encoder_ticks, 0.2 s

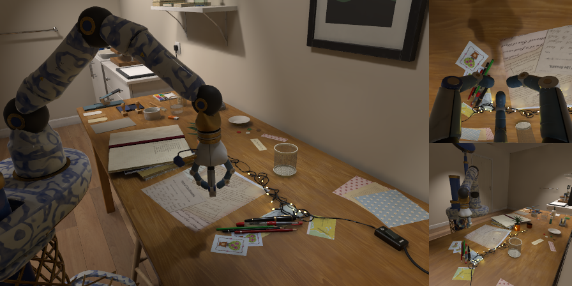R joints 75 42 -16 87 13 52 -112, 96 -530 867, 0 -2 -100, 96 28 -1, 24, tips 0 -20 133, 17 10 133, -17 10 133. Torso joints 499. Camera -615 -768 1349, 87 28 -42, 29 -96 -4
2905,2528,1868,3036,2198,2636,778,24,0,-20,133,17,10,133,-17,10,133,499

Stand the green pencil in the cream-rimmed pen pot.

2932,2590,1871,2987,2207,2632,777,24,0,-21,132,17,10,132,-17,10,132,499
